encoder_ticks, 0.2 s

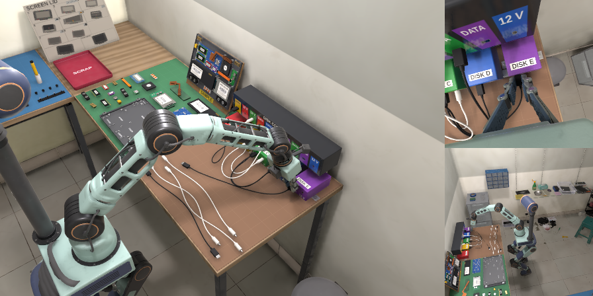R joints 19 40 0 76 10 45 -25, 682 -193 52, 35 0 -94, 1 -100 0, 16. Torso joints 234. Base. Camera -33 -771 1082, 42 59 -69, 80 -59 -1
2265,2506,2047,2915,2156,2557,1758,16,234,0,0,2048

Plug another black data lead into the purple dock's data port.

2266,2503,2046,2919,2157,2556,1758,0,235,0,0,2048
